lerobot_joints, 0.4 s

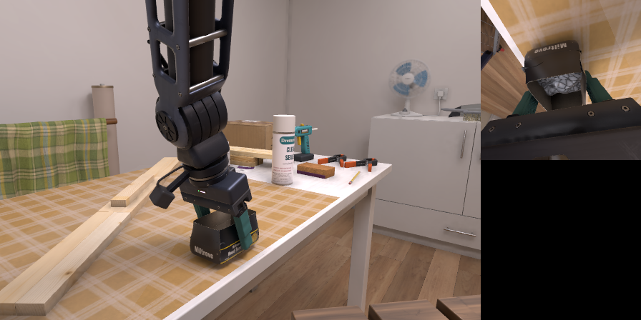R joints -82 45 -39 121 17 24 80, 575 316 33, 24 -24 -94, 70 72 0, 71. Camera 61 359 274, 97 -13 -21, -13 -99 0
{"j1.pos": -81.7, "j2.pos": 45.3, "j3.pos": -39.1, "j4.pos": 121.0, "j5.pos": 17.1, "j6.pos": 24.0, "j7.pos": 79.9, "grip.pos": 65}

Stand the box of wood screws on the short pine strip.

{"j1.pos": -82.6, "j2.pos": 41.5, "j3.pos": -42.7, "j4.pos": 116.8, "j5.pos": 13.4, "j6.pos": 30.8, "j7.pos": 78.1, "grip.pos": 60}
